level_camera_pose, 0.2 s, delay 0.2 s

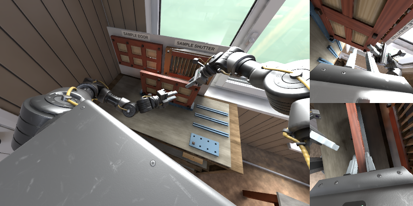R 215 470 484, -47 87 18, 36 0 93, 22. L 123 497 420, 87 14 48, 5 -98 20, 28. Base. Head 34 54. Camera 708, 0 81 58, 100 0 0
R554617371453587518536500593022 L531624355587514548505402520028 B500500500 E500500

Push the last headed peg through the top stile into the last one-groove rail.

R553619371453587517536501593000 L536630342587534535516412546028
